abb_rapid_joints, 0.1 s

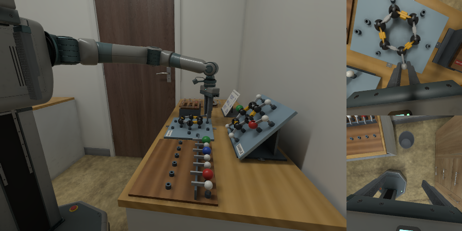R joints 122 41 -104 127 -66 83 -99, 453 -172 288, 0 0 -100, 0 -100 0, 128. L joints 87 62 -101 63 94 -79 -135, 625 636 53, -3 1 -100, -69 72 3, 20. Torso joints 657. Base. Camera 834 -285 337, -40 87 -29, 91 42 -2
T_ROB_R: MoveAbsJ [121.7,41.5,-103.6,126.6,-66.4,82.9,-99.1], vmax, fine, tool0;
T_ROB_R: g_MoveTo 128.0;
T_ROB_L: MoveAbsJ [87.3,62.0,-101.3,63.2,94.2,-78.6,-135.0], vmax, fine, tool0;
T_ROB_L: g_MoveTo 20.4;
Set_torso [656.5];
Set_base [0.0,0.0,0.0];

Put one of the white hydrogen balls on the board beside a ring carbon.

T_ROB_L: MoveAbsJ [86.6,61.8,-101.2,62.9,94.3,-77.9,-135.2], vmax, fine, tool0;
T_ROB_L: g_MoveTo 17.3;
Set_base [0.1,0.0,0.0];
